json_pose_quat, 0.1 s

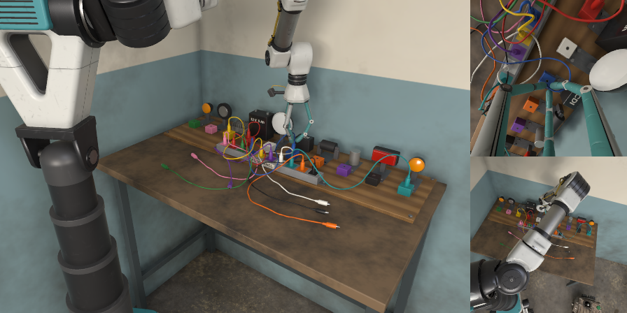R 515 -519 82, 4 -1 -100, 87 -49 4, 9, tips 0 -12 198, 8 6 199, -8 7 198. Base. Camera -655 -488 608, 88 13 -46, 14 -99 -1
{"arm": {"position": [0.515, -0.519, 0.082], "rotation": [0.014, 0.862, 0.507, 0.014], "gripper": 0.009, "thumb": [0.000, -0.012, 0.198], "index": [0.008, 0.006, 0.199], "middle": [-0.008, 0.007, 0.198]}, "base": [0.000, 0.000, 0.000]}

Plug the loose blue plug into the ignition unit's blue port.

{"arm": {"position": [0.512, -0.517, 0.083], "rotation": [-0.001, 0.862, 0.507, 0.002], "gripper": 0.013, "thumb": [0.000, -0.012, 0.199], "index": [0.012, 0.008, 0.199], "middle": [-0.010, 0.008, 0.198]}}
